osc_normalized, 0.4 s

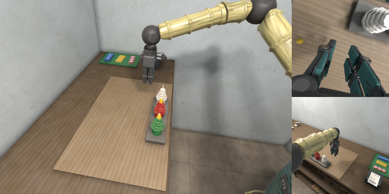R 795 -298 135, 0 1 -100, -28 96 1, 29. Camera 519 374 607, 30 -71 -64, -90 -43 5

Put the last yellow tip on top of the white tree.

[0.284, -0.445, -0.280, 0.000, 0.000, 0.001, 0.48]
